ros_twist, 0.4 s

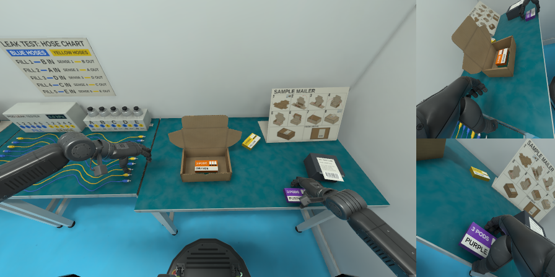R 338 -396 17, 0 0 -100, 100 -2 0, 80, tips 15 -1 124, 21 94 125, 4 95 125, -12 95 122, -27 95 107. L 404 278 155, 1 0 -100, -67 74 -1, 68, tips 15 -6 125, 21 -88 126, 4 -89 126, -13 -89 122, -28 -91 109. Base. Head 0 47. Camera 76 0 676, 67 0 -74, 0 -100 0

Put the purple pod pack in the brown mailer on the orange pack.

right_twist: {linear: {x: 0.000, y: -0.001, z: -0.001}, angular: {x: 0.00, y: 0.00, z: 0.00}}
right_gripper: {position: 0.063}
right_thumb: {thumb_x: 0.000, thumb_y: 0.029, thumb_z: 0.000}
right_index: {index_x: 0.000, index_y: -0.028, index_z: 0.000}
right_middle: {middle_x: 0.000, middle_y: -0.028, middle_z: 0.000}
right_ring: {ring_x: 0.000, ring_y: -0.025, ring_z: 0.000}
right_little: {little_x: 0.000, little_y: -0.026, little_z: 0.005}
left_twist: {linear: {x: 0.000, y: 0.000, z: 0.000}, angular: {x: 0.00, y: 0.00, z: 0.00}}
left_gripper: {position: 0.068}
left_thumb: {thumb_x: 0.000, thumb_y: 0.000, thumb_z: 0.000}
left_index: {index_x: 0.000, index_y: 0.000, index_z: 0.000}
left_middle: {middle_x: 0.000, middle_y: 0.000, middle_z: 0.000}
left_ring: {ring_x: 0.000, ring_y: 0.000, ring_z: 0.000}
left_little: {little_x: 0.000, little_y: 0.000, little_z: 0.000}
cmd_vel: {linear: {x: 0.000, y: 0.000}, angular: {z: 0.000}}
head: {pan: 0.00, tilt: 0.00}
